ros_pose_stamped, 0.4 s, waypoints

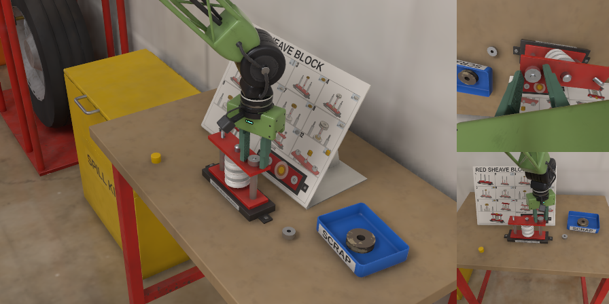R 930 -127 122, 0 0 -100, -58 82 0, 37. Base. Camera 521 -1070 857, 29 77 -57, 94 -34 1
pose: {position: {x: 0.9298, y: -0.1268, z: 0.1218}, orientation: {x: -0.303, y: 0.953, z: 0.000, w: 0.001}}
gripper: {position: 0.0369}
base: {forward: 0.0000, left: 0.0000, turn_left: 0.000}

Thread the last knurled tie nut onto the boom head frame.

pose: {position: {x: 0.9313, y: -0.1326, z: 0.1485}, orientation: {x: -0.386, y: 0.923, z: 0.000, w: 0.000}}
base: {forward: -0.0001, left: 0.0001, turn_left: 0.000}
